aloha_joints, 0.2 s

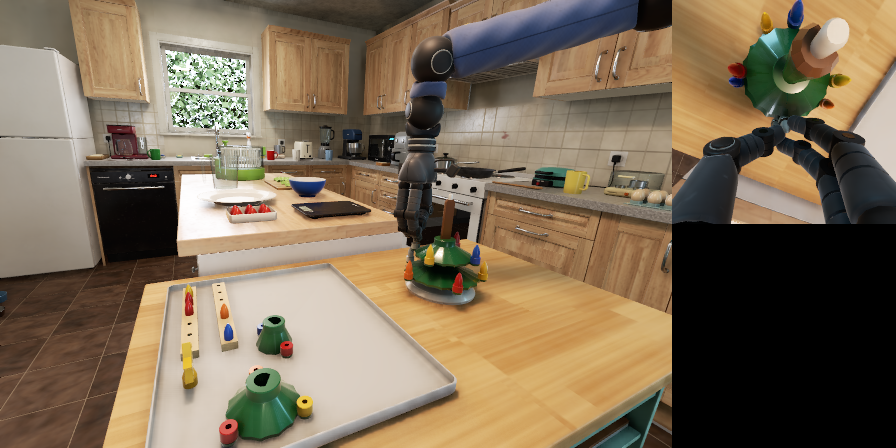R joints 115 48 -125 104 -71 16 48, 741 -351 119, -5 5 -100, -10 99 5, 0, tips 0 -10 174, 15 13 177, -15 1 174. Torso joints 663. Base. Camera 370 261 318, 69 -67 -26, -69 -72 3
[2.016, 0.835, -2.173, 1.817, -1.239, 0.283, 0.830, 0.00, 0.000, -0.010, 0.174, 0.015, 0.013, 0.177, -0.015, 0.001, 0.174, 0.663, 0.000, 0.000, 0.000]

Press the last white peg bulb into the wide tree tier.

[2.001, 0.835, -2.184, 1.817, -1.221, 0.269, 0.832, 0.00, 0.000, 0.008, 0.166, 0.015, -0.006, 0.170, -0.015, -0.006, 0.171, 0.662, 0.000, 0.000, 0.000]
